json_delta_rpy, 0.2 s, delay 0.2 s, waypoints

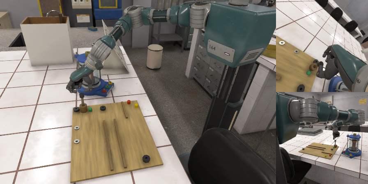R 624 -275 124, 2 3 -100, 97 -26 1, 19, tips 16 23 107, 17 71 108, 6 43 74, -10 40 66, -21 39 59. Base. Camera 785 511 644, -43 -72 -55, -87 49 4

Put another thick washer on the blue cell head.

{"arm": {"position": {"x": 45.3, "y": 75.3, "z": -50.5}, "rotation": {"roll": -1.5, "pitch": 0.9, "yaw": -0.5}, "grip": 0.20, "thumb": {"thumb_x": 0.7, "thumb_y": -0.3, "thumb_z": 1.0}, "index": {"index_x": 0.2, "index_y": -0.7, "index_z": 0.9}, "middle": {"middle_x": 0.0, "middle_y": 0.0, "middle_z": 0.1}, "ring": {"ring_x": -0.1, "ring_y": 0.6, "ring_z": -0.8}, "little": {"little_x": 0.1, "little_y": 0.4, "little_z": -0.3}}, "base": {"forward": 0.0, "left": 0.3, "turn_left": 0.0}}
